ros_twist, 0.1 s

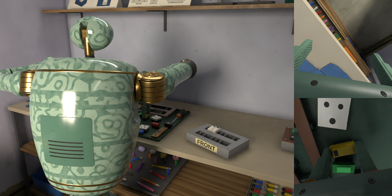R 550 -131 38, 0 0 -100, -96 29 0, 43. L 438 351 125, -1 0 -100, -37 93 0, 110. Base. Camera -815 -396 595, 93 18 -31, 18 -98 -2

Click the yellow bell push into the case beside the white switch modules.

right_twist: {linear: {x: 0.005, y: 0.002, z: 0.087}, angular: {x: 0.00, y: 0.00, z: 0.00}}
right_gripper: {position: 0.034}
left_twist: {linear: {x: 0.000, y: 0.000, z: 0.000}, angular: {x: 0.00, y: 0.00, z: 0.00}}
left_gripper: {position: 0.110}
cmd_vel: {linear: {x: 0.000, y: 0.000}, angular: {z: 0.00}}
